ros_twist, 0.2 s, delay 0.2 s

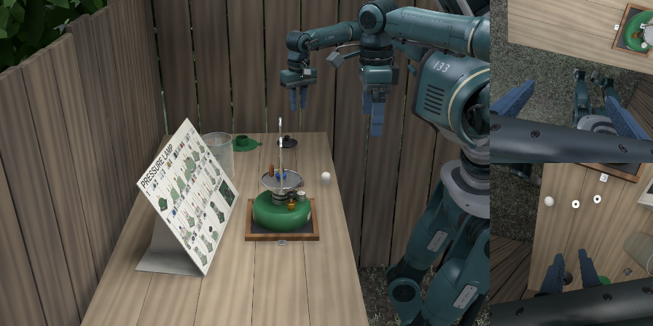R 445 -320 253, 0 0 -100, 88 48 0, 23. L 314 274 448, 0 0 -100, 0 -100 0, 110. Base. Camera 502 1323 881, 7 -89 -45, -100 -5 -4

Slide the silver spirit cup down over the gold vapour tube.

right_twist: {linear: {x: 0.000, y: 0.000, z: 0.000}, angular: {x: 0.00, y: 0.00, z: 0.00}}
right_gripper: {position: 0.023}
left_twist: {linear: {x: 0.000, y: 0.000, z: 0.000}, angular: {x: 0.00, y: 0.00, z: 0.00}}
left_gripper: {position: 0.110}
cmd_vel: {linear: {x: -0.011, y: -0.070}, angular: {z: 0.12}}
